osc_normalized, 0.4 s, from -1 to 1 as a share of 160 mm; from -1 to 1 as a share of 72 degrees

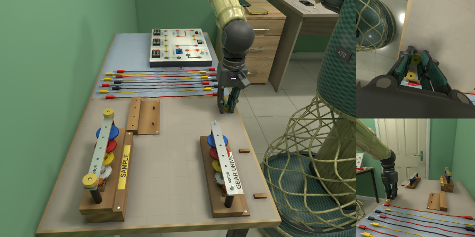R 543 -18 19, 0 1 -100, 99 -13 0, 20. Camera 817 577 499, -14 -75 -65, -98 18 1

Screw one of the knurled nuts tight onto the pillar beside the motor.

[0.043, 0.122, 0.228, 0.000, 0.000, 0.000, 1.00]
